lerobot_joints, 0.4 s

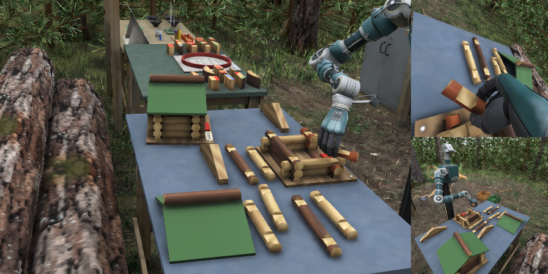R joints 28 40 -62 117 23 -61 34, 431 -20 122, 0 0 -100, 82 57 0, 28, tips 15 26 124, 21 68 125, 4 69 125, -13 62 122, -28 64 109. Torso joints 850. Base. Camera 1525 1010 789, -45 -79 -41, -88 48 4
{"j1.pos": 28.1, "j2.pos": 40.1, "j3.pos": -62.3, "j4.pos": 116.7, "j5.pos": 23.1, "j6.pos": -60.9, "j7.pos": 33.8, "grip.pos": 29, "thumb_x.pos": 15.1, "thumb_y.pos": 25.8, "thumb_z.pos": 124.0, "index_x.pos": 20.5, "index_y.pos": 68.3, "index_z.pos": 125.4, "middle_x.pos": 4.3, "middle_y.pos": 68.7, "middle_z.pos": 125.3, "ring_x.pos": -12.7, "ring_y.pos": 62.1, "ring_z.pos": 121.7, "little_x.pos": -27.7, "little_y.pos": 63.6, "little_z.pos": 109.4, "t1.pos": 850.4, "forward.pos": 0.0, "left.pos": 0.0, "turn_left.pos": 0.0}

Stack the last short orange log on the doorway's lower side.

{"j1.pos": 20.5, "j2.pos": 39.0, "j3.pos": -58.1, "j4.pos": 122.2, "j5.pos": 9.6, "j6.pos": -72.3, "j7.pos": 50.3, "grip.pos": 14, "thumb_x.pos": 16.4, "thumb_y.pos": 45.4, "thumb_z.pos": 118.3, "index_x.pos": 20.1, "index_y.pos": 54.9, "index_z.pos": 121.6, "middle_x.pos": 3.7, "middle_y.pos": 61.5, "middle_z.pos": 122.4, "ring_x.pos": -12.7, "ring_y.pos": 62.0, "ring_z.pos": 121.7, "little_x.pos": -27.7, "little_y.pos": 64.0, "little_z.pos": 109.4, "t1.pos": 850.4, "forward.pos": 0.0, "left.pos": 0.0, "turn_left.pos": 0.0}
